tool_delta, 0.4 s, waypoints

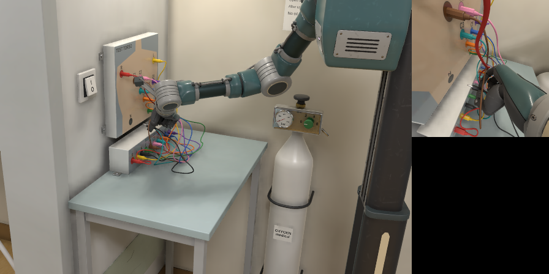R -151 535 1450, -42 88 21, 35 -6 94, 0, tips 18 35 107, 20 55 108, 7 45 62, -10 43 55, -22 42 51. Base. Camera 656, 2 36 93, 100 -4 0

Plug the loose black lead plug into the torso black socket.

R518499508500501500499t501509496i501492495m500500500r500500500l500500500 B500500500
